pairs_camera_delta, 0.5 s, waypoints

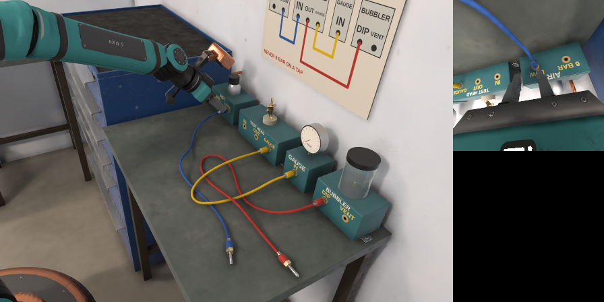R -23 -143 1087, 60 42 68, -42 -56 72, 32. Camera 606, 4 -80 -59

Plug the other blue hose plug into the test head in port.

position x=+8 y=+71 z=-139 rotation rx=-1.6 ry=+28.6 rz=+22.0
